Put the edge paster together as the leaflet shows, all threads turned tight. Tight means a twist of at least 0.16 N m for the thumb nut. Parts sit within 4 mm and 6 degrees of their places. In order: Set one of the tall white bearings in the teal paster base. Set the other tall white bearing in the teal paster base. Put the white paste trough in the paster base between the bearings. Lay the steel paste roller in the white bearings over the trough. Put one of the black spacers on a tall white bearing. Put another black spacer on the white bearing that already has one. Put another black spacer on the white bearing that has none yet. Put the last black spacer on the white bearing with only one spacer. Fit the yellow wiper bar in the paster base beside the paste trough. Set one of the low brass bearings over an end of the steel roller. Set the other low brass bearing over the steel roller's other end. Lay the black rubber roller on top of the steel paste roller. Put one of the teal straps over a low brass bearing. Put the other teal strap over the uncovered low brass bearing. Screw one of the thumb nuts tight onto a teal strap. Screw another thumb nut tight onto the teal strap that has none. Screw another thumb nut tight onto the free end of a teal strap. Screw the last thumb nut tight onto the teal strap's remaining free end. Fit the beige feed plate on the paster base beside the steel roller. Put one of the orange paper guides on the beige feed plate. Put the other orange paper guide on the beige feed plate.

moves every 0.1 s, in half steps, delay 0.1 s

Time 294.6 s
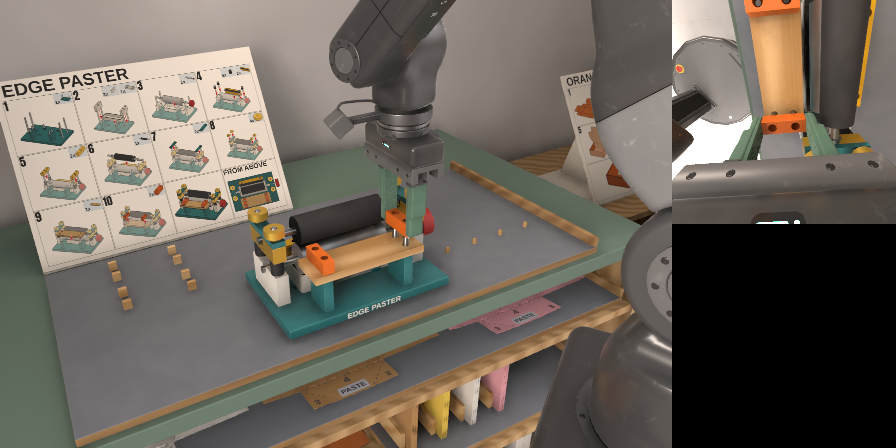C529 R517599426500600500453500588049e542465378

R502514498
R500514498
R500510500
hold
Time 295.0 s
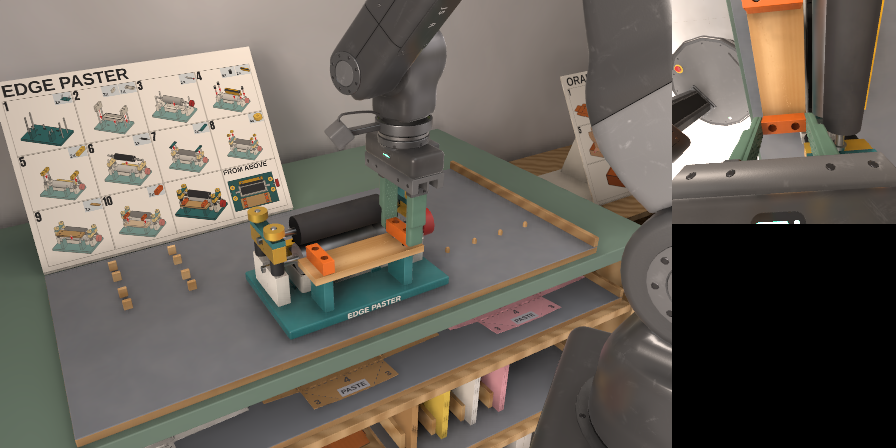C529 R517602426500600500453500588049e540466380

hold
R502498498
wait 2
R502500498500500500510
R502500498500500500506
hold
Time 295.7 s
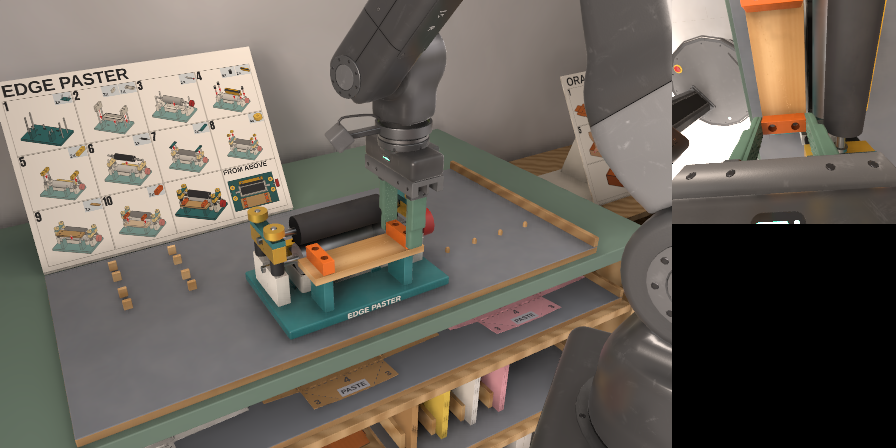C529 R517603426500600500453500588049e539466380

R500498500
hold
hold
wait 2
R502486498
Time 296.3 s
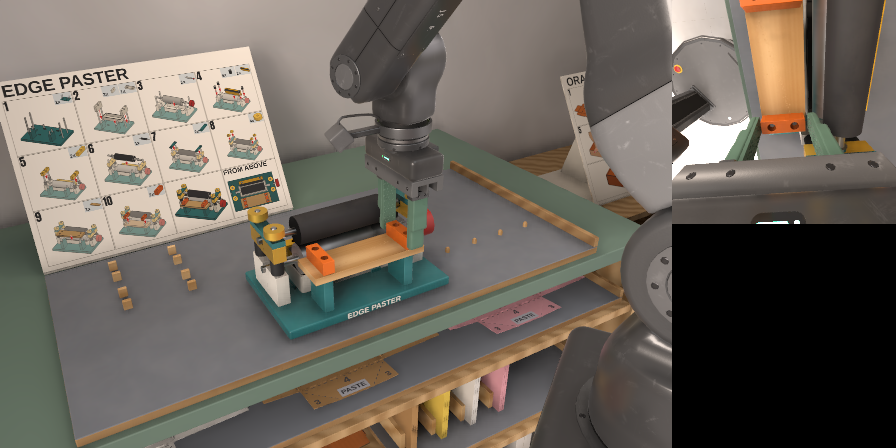C529 R517603426500600500453500588055e539466380

R501470496500500500503
R506444489
R510422479500500500521
R517408467
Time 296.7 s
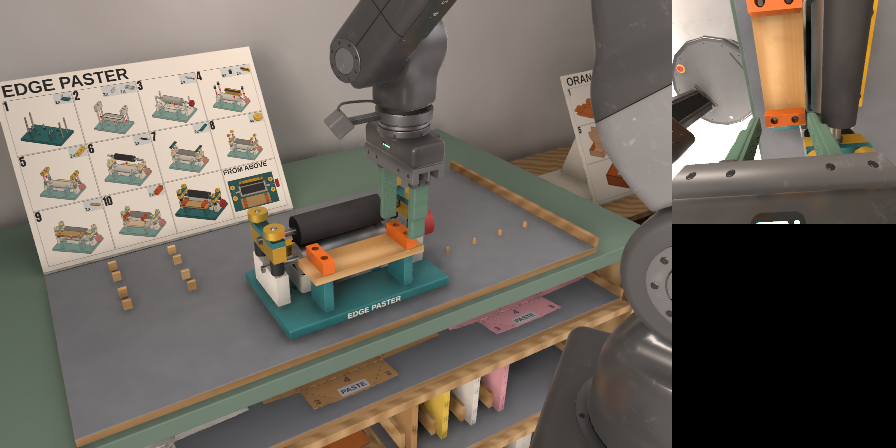C529 R518596425500600500453500588058e544464375

R522404460500500500503
R523406456
R523412456
R520426463
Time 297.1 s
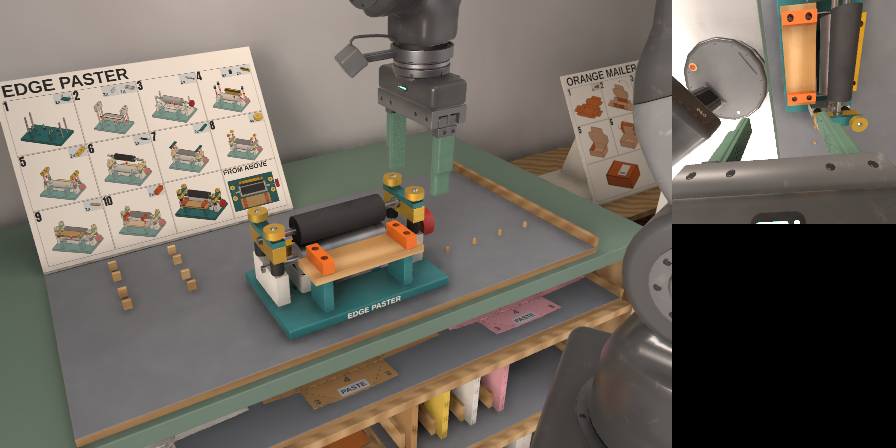C529 R522576417499600500453500588079e560457358

R514444472
R508466482
R506482489
hold
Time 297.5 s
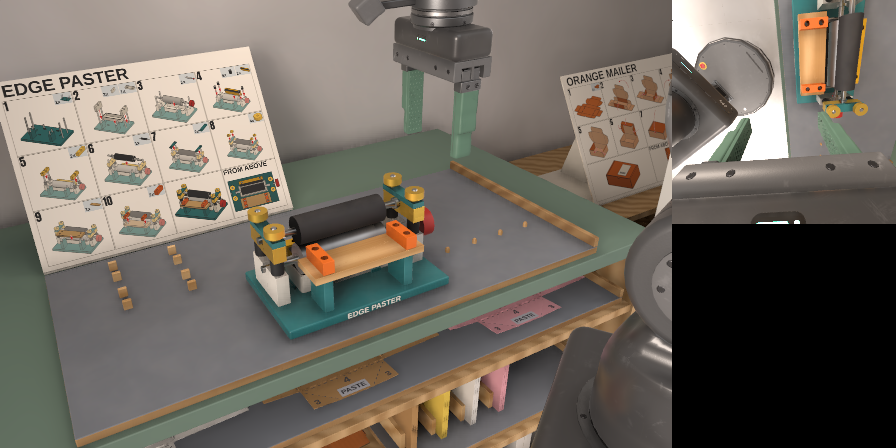C529 R525564411500600500453500588079e571456347

R500498498
hold
hold
hold
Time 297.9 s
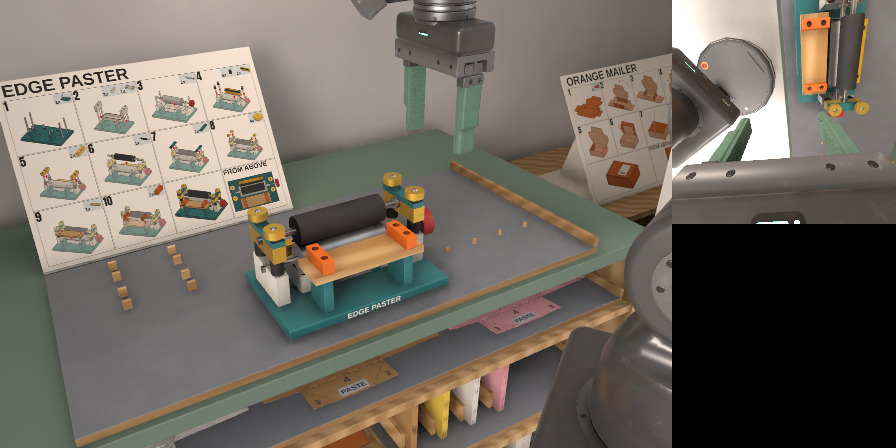C529 R526563410500600500453500588079e572456346

hold
hold
hold
hold
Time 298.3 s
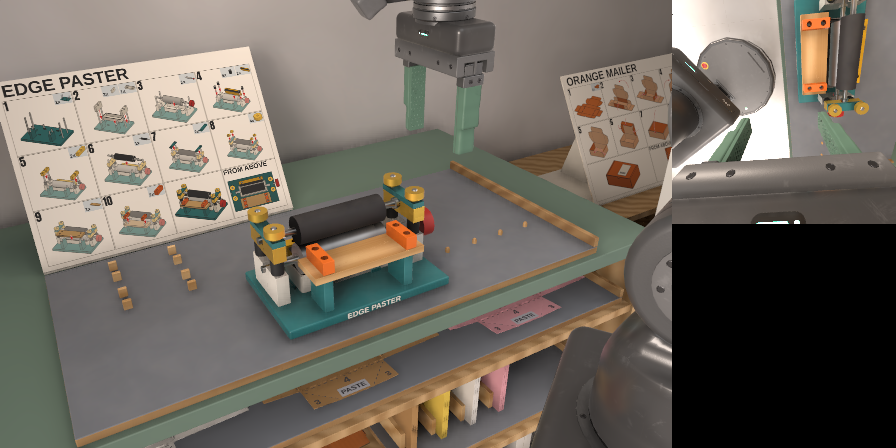C529 R526563410500600500453500588079e572456346

hold
hold
hold
hold
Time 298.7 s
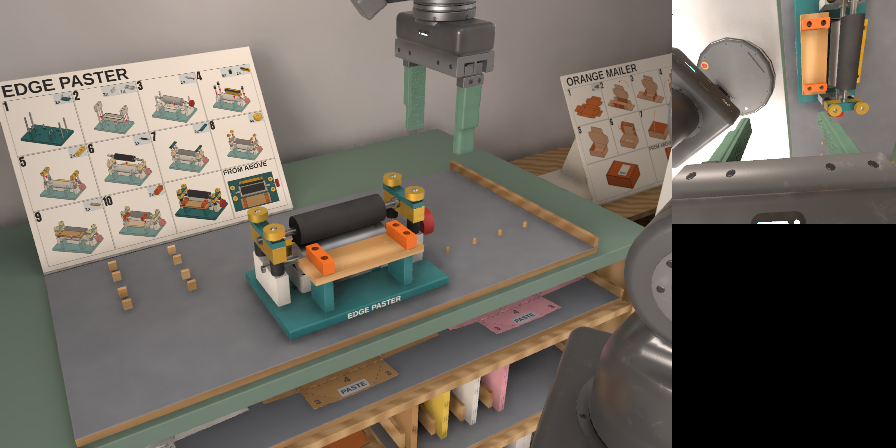C529 R526563410500600500453500588079e572456346

done
